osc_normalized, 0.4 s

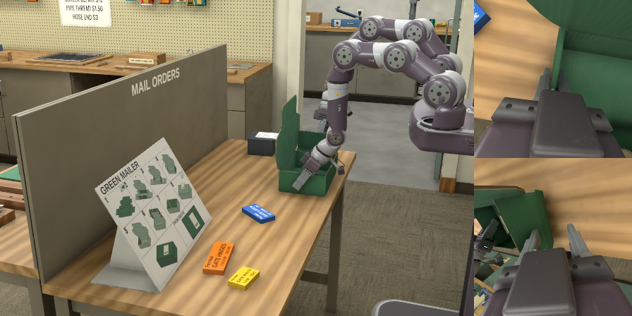R 495 -189 106, 14 40 -91, 2 -92 -40, 56. L 499 130 36, 54 8 -84, 2 -100 -8, 15. Base. Camera 93 1822 752, 33 -88 -34, -94 -35 -1

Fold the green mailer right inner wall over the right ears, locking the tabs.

[0.009, 0.326, -0.051, -0.164, 0.007, -0.003, -0.19, 0.000, 0.000, 0.000, 0.000, 0.000, 0.000, 0.80, 0.000, 0.000, 0.000]
